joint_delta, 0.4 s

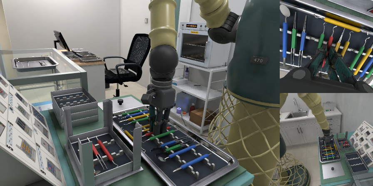R joints 134 11 19 115 -48 -28 62, 671 -131 42, 0 0 -100, -21 -98 0, 9. Torso joints 660. Camera 1109 223 375, -66 -67 -35, -72 69 3

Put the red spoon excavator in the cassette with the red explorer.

R546509507506550463546497
